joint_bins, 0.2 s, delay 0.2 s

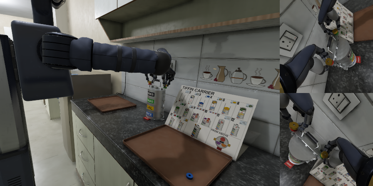R joints 85 26 -77 72 61 -69 36, 704 -110 265, 0 0 -100, 98 20 0, 20, tips 9 28 124, 25 64 125, 5 62 124, -10 43 56, -22 42 51. L joints 86 16 -75 51 91 -63 -23, 709 48 266, 1 -1 -100, -58 81 -1, 15, tips 6 -31 123, 24 -65 126, 6 -58 124, -10 -43 56, -22 -42 51. Torso joints 800. Base. Camera -26 -743 426, 61 76 -23, 78 -62 4

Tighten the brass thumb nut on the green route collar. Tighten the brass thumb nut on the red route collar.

129 128 129 128 129 126 128 104 130 123 128 128 132 128 128 135 128 128 126 131 128 127 131 130 127 129 126 128 126 128 104 133 137 129 128 123 128 128 117 129 128 129 132 128 129 130 128 128 128 128
